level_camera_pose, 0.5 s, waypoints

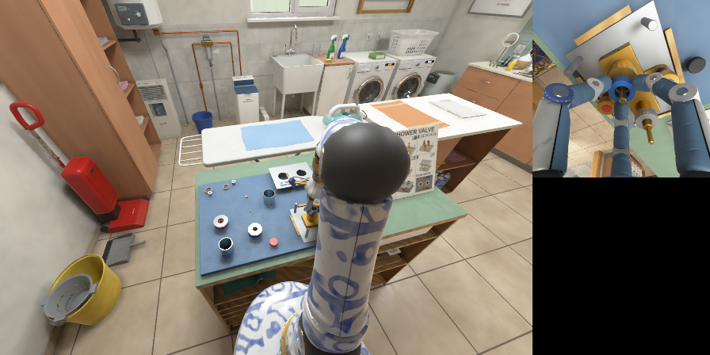R 173 577 450, 0 100 0, 69 0 73, 28, tips 0 -21 147, 19 11 146, -19 11 147. Base. Camera 685, 0 68 73, 100 0 0
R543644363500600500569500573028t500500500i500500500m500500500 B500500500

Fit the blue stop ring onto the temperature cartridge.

R543647363500600500569500573013t500502499i497499499m503498499
